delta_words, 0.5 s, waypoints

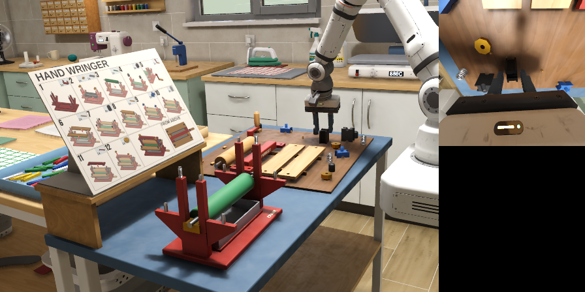R 334 468 1605, 10 97 21, -91 0 42, 37. Base. Camera 528, -2 30 95, 100 6 0

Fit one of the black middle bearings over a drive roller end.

R down 3 tipaway 0 close 37 B500500500
